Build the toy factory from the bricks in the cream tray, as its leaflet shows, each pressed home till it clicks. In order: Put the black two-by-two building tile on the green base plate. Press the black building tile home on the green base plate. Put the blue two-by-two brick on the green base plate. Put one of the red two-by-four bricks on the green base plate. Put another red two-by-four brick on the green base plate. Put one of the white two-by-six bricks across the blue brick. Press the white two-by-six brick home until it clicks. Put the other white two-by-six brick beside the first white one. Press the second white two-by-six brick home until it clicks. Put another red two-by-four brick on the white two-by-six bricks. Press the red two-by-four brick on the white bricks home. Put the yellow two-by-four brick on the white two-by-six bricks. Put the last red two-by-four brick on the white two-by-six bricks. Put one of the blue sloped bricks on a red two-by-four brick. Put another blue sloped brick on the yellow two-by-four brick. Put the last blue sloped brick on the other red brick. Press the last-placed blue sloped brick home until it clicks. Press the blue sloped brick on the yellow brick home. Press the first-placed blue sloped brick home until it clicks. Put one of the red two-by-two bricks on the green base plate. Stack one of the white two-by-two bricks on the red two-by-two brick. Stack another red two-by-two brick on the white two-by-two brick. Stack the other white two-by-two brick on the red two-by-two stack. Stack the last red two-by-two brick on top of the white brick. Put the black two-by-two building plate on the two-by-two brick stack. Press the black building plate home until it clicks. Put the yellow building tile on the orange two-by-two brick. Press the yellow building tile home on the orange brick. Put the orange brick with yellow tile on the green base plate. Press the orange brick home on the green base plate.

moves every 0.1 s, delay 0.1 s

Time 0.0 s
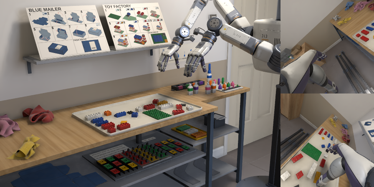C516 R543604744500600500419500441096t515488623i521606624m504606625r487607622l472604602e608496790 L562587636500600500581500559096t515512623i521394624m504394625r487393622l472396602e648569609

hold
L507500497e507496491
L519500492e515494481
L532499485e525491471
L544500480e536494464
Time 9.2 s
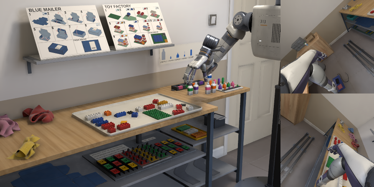C516 R572612695500600500416500446096t515488623i521606624m504606625r487607622l472604602e602608779 L663568581500600500584500554096t515512623i521394624m504394625r487393622l472396602e766530595

B528502463
B532503459
B536504454
B541506448
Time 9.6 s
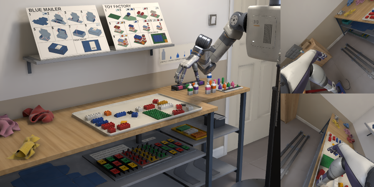C516 R560612702500600500410500457096t515488623i521606624m504606625r487607622l472604602e600608781 L636568578500600500590500543096t515512623i521394624m504394625r487393622l472396602e740530579

B545509444
B549511440
B553514437
B556518434
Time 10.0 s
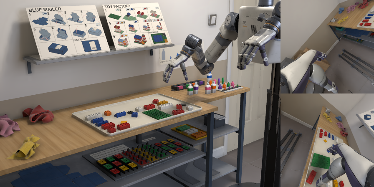C516 R544612711500600499403500474096t515488623i521606624m504606625r487607622l472604602e598608782 L596568575500600500596500526096t515512623i521394624m504394625r487393622l472396602e699530557

B558522432
B560527428
B562531425
B562535424
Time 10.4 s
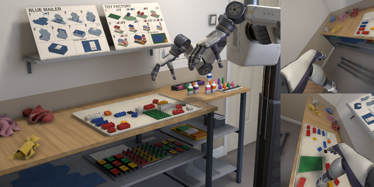C516 R528612719500600500400500496096t515488623i521606624m504606625r487607622l472604602e595608777 L550568575500600500600500505096t515512623i521394624m504394625r487393622l472396602e646530536

B561540423
B559544423
B557548422
B553550423
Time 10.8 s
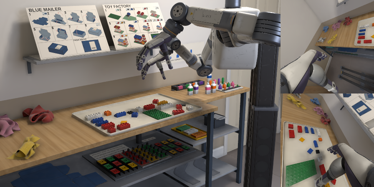C516 R515613725500600500402500519096t515488623i521606624m504606625r487607622l472604602e595608765 L503568580500600500598500482096t515512623i521394624m504394625r487393622l472396602e588530519

B550553422
B546555423
B541556425
B536555428
